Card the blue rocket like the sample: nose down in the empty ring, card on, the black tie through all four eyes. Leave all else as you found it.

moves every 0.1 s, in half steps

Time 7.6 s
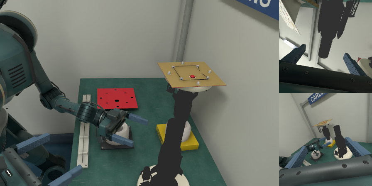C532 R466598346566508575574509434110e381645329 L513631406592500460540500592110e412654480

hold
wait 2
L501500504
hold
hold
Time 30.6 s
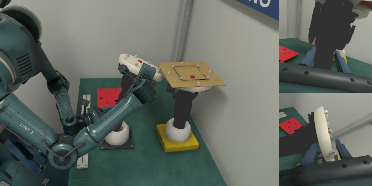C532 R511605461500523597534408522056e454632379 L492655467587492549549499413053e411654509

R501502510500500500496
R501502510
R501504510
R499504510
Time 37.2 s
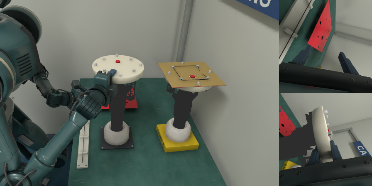C532 R485605451526501597500400501027e422652367 L457669509568534565525406523080e376655536

R500510500e491506507
R500510500e491506507
R500508500e491504505
R500508500
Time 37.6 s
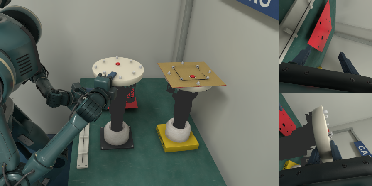C532 R485607451526501597500400501027e420653368 L457669509568534565525406523080e376655536

R500510500
R500510500
R500510500
R500510500
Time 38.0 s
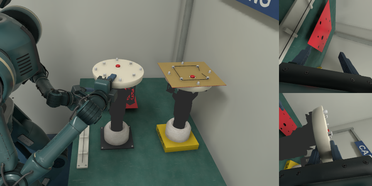C532 R485610451526501597500400501027e418653368 L457669509568534565525406523080e376655536

R500510500
R498508500
R498508500
R500508500
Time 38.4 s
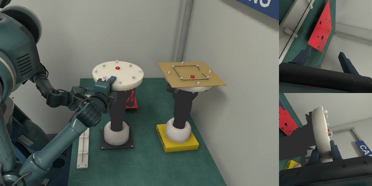C532 R485612451526501597500400501027e416654368 L457669509568534565525406523080e376655536

R500510500
R500510502
R500510500
R500510500
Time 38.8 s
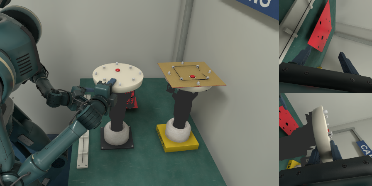C532 R485614451526501597500400501027e415654368 L457669509568534565525406523080e376655536

R500510500
R500510500
R500508500
R500510500
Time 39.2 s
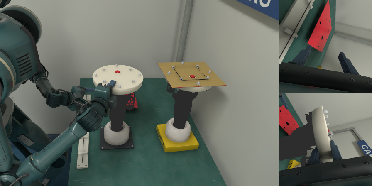C532 R485616451526500597500400500027e414654368 L457669509568534565525406523080e376655536

R500500500
hold
hold
hold
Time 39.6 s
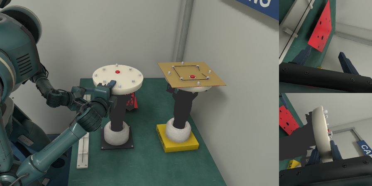C532 R485616451526500597500400500027e414654368 L457669509568534565525406523080e376655536

hold
hold
R500500502500500500528
hold
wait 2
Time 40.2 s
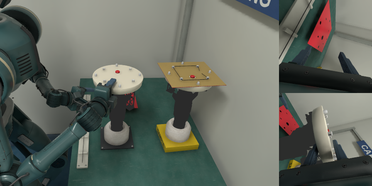C532 R485616452526500597500400500047e414654368 L457669509568534565525406523080e376655536

hold
hold
R499500492
R495500477
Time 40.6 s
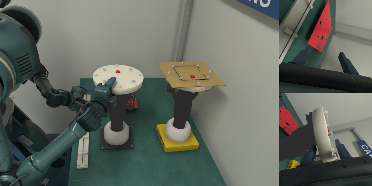C532 R485616451526500597500400500055e414654368 L457669509568534565525406523080e376655536

R488500458500500500507
R483500439
R486496431499500508513
R495490439499498522500
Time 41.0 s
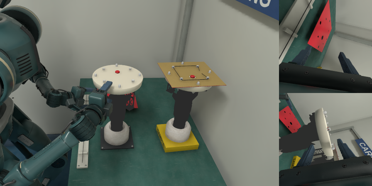C532 R482616439526501597502400501069e408652360 L457669509568534565525406523080e376655536

R505482450500496540507
R516472462500496557500
R522466471499498564508
R524462477496498566500
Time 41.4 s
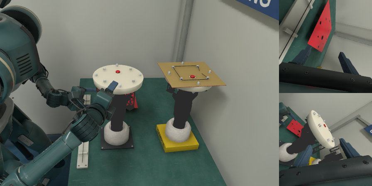C532 R484610430521511597540408502084e416644350 L457669509568534565525406523080e376655536

R523460479494500568507e566446465
R523458481494504570500
R524458485494504568508
R524456487492506568500
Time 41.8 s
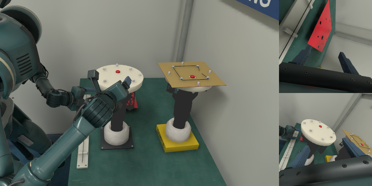C532 R490601425513525596581441504099e430631343 L457669509568534565525406523080e376655536

R524454487490506567508
R524454487488508567500
R522458491487508561504
R515468494489506545500
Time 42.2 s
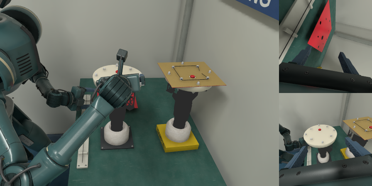C532 R495591423502538593599487503110e443617341 L457669509568534565525406523080e376655536

R511480495492504529500
hold
R500498500
hold
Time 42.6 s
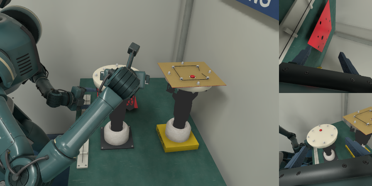C532 R496589422499541591600500501110e447613342 L457669509568534565525406523080e376655536

hold
L503512505
L509526509
L514542514500498500500
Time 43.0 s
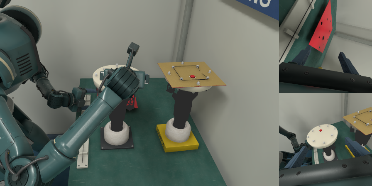C532 R496589422499541591600500501110e447613342 L458672510568534565525406523080e376655536

L518548517
L519538519500498500500
L523526524
L525514524
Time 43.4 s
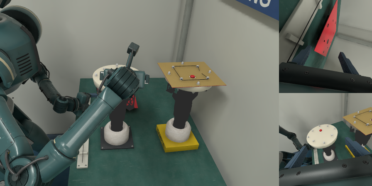C532 R496589422499541591600500501110e447613342 L462680514567534566524406523080e377654537

L525504524498500500496
L521500521500500500500
L516498516502500498482
L509496509505500497500
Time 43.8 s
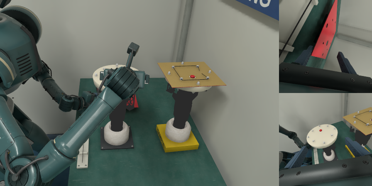C532 R496589422499541591600500501110e447613342 L467681519567533566524406523067e379654539

L504492503505500495481
L500490500505500493500
L500490498507500493482
L500492498507500493500
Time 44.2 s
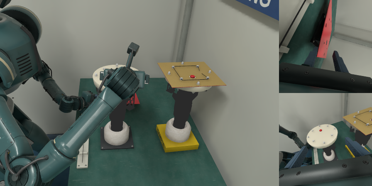C532 R496589422499541591600500501110e447613342 L467679519569527567519404519039e379654539

L500492500507500493481
L498490500507500493500
L498490500505500493483
L500492500505500495500
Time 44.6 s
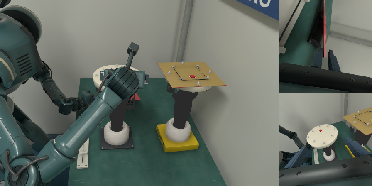C532 R496589422499541591600500501110e447613342 L467677519570520569514402514012e379654539

L500492500507500495488
L500492498505500495500
L500494498505500495500
hold
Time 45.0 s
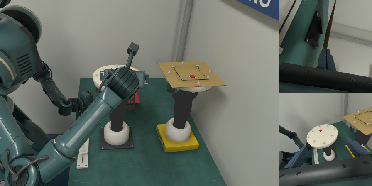C532 R496589422499541591600500501110e447613342 L467675519571514569510401510001e380654538

hold
hold
R500496500 L500496500e505494505
R500486500e501488504 L500484500e505484505
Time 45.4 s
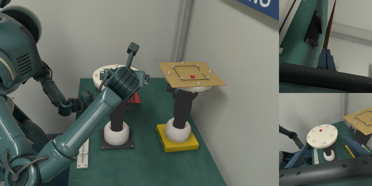C532 R496588422499541591600500501110e447613342 L467675519571514569510401510001e380653538

R500472500e501474504 L500470502e502470502
R500458500e502460502 L500458502e500460502
R500448500e504452501 L500450500e500456502
R500450500e504454501 L500450500e500458502
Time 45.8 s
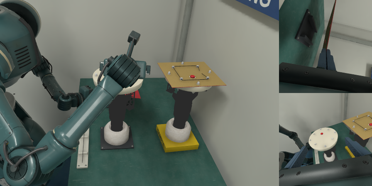C532 R496579422499541591600500501110e447605343 L467666519571514569510401510001e381645539

R500458500e502458500 L500458500e500460502
R500462500e500462500 L500462500e500460500
R500460500e500460500 L500460500e498460500
R500460500e500460500 L500460500e498460500
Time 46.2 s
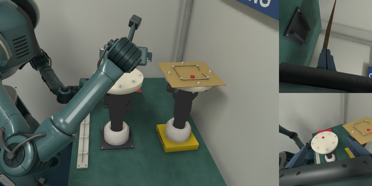C532 R496570422499541591600500501110e447596343 L467656519571514569510401510001e381637539

R500460500e500460500 L500460500e500460500
R500462500e500460500 L500462500e500460500
R500468500e498464500 L500468500e500460500
R500480500e494472499 L500478500e500466498
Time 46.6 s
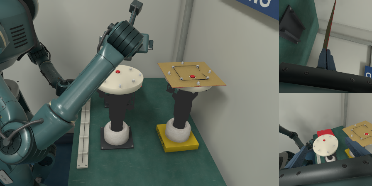C532 R496562422499541591600500501110e447587343 L467648519571514569510401510001e381628539

hold
R500498500
hold
hold
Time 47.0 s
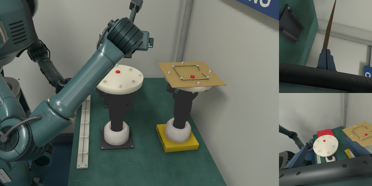C532 R496561422499541591600500501110e447586343 L467647519571514569510401510001e381626539

hold
L499490506489500490500
L500478512479500479500
L501468518467500465500
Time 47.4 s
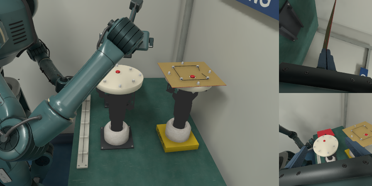C532 R496561422499541591600500501110e447586343 L467645520572513568502402517001e379625540

L501460520458502455500
L501456522454502453500
L501456522452500453500
L503458523452502455500e486480530
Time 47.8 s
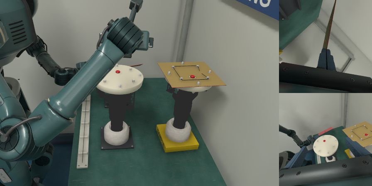C532 R496561422499541591600500501110e447586343 L467636525577509563469418549001e374621547

L501462520452504457500e486478530
L501462518450504456500e484480526
L502464516448504456500e484482524
L502464516447504458500e485480522
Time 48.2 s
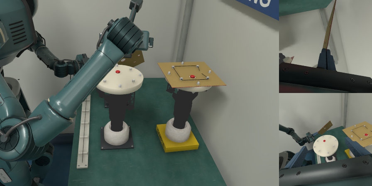C532 R496561422499541591600500501110e447586343 L467627530582505558450456575001e371617553

L502466514447504460500
L502466512447506462500
L502464512447506462500
L503464510445508462500
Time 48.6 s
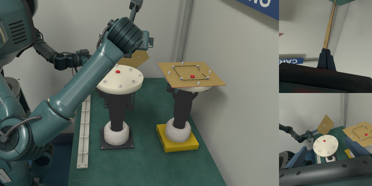C532 R496561422499541591600500501110e447586343 L468620533585501552448505585001e367612557

L505466507445508464500e489480521
L505466505444508466500
L504464503442510467500
L502466500442512467500
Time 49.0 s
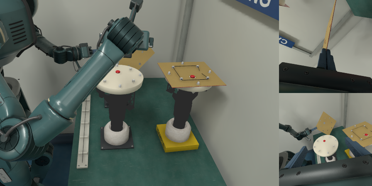C532 R496561422499541591600500501110e447586343 L469612534589498545462553576001e364608561

R500500500 L503468496444514468500
L503470492444516470500e489480517
L504472488442518471500e491478517
L504472484441520473500e490482513
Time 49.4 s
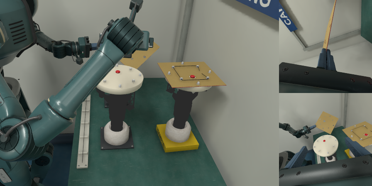C532 R496561422499541591600500501110e447585343 L469605533593494535488587548001e362604564

L503476478445522476500e487488508
L503480468454526481500e465514477
L502482462462526484500e426554414
L495486449469530489500e416564383
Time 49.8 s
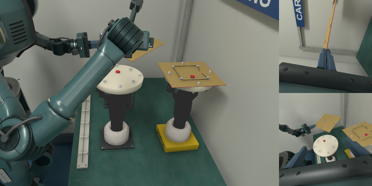C532 R496561423499541591600500501110e447586343 L470601526597489520508599514001e353608556

L488492417479542495500e441534419
L484500389486554502500e473508466
L480504374491560505500e496500497
L478506375495558507500e522494527
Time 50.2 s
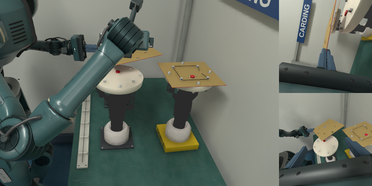C532 R496561422499541591600500501110e447586343 L467601504598490484510600498001e345613546

L480512390500548512500e549486554
L484516413504536513500e560482559
L489516440504524513500e552486546
L491514462505516509500e536492528
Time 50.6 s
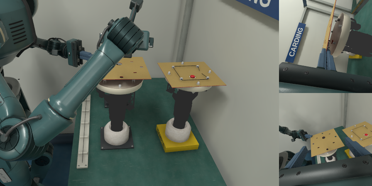C532 R496561422499541591600500501110e447585343 L464603485590499457500600497001e356610555

L494508483503508505500e518496515
Le505498505
hold
hold
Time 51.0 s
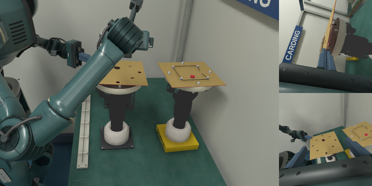C532 R496561422499541591600500501110e447586343 L464604483589501454498600499001e358610557

L503508507502496498500
L503514510507492497500
L501510508505494497500
hold
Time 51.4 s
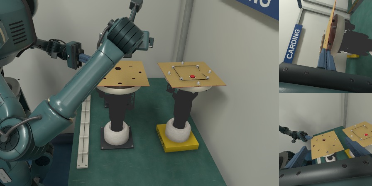C532 R496561422499541591600500501110e447586343 L464606484591501458499600502001e355611554

hold
hold
L500502500
L500506500
L500508500
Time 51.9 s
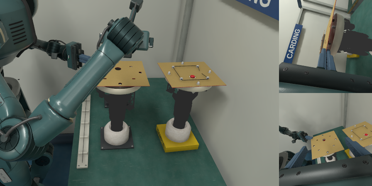C532 R496561422499541591600500501110e447586343 L464607484591501458500600502001e354611554

L500510500
L500510500
L498510500
L498510500
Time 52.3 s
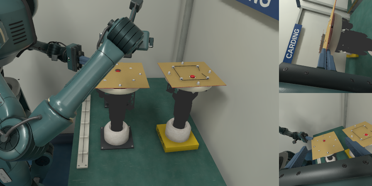C532 R496561422499541591600500501110e447586343 L464609484591501458500600502001e353612552

L500510500
L502508500
hold
hold
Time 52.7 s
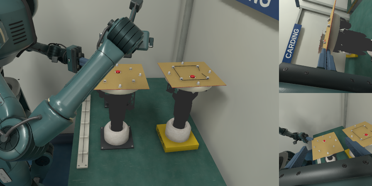C532 R496561422499541591600500501110e447586343 L464611484591501458500600501001e352613550

hold
L500500500502500500523
hold
hold
hold
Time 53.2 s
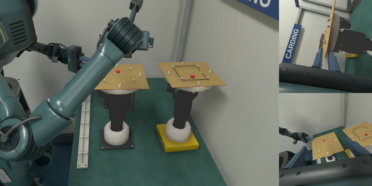C532 R496561422499541591600500501110e447586343 L464611484591501458500600502020e352612551

hold
hold
L493500503
L483500508
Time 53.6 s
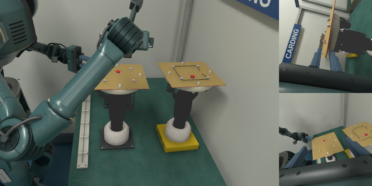C532 R496561422499541591600500501110e447586343 L463611485591501458500600502023e351612551

L470500514
L457500518
L458516524501494508500
L472544526507488521500
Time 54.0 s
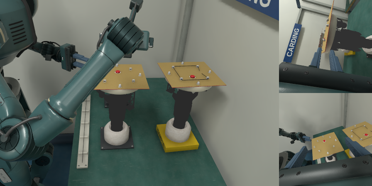C532 R496561422499541591600500501110e447586343 L455612489591504459497600503023e339607548

R501506506502498500500 L486568528511482534500e507474535
R506516515504496501500 L494588527512478542500e532488541
R508530525506494501500 L495598523513476546500e543508524
R511544534508494501500 L492600513513474548500e544530502
